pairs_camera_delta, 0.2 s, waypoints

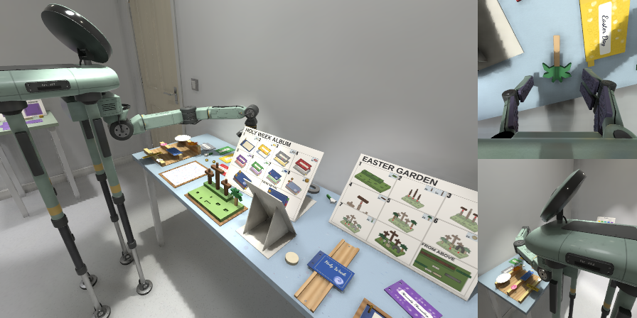R 62 -37 1327, -3 89 46, -44 -42 79, 84. Base. Camera 1439, 2 -89 -46

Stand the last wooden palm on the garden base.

position x=+2 y=+10 z=+6 grip=-7 | base forward=+0 left=+0 turn_left=+0.0
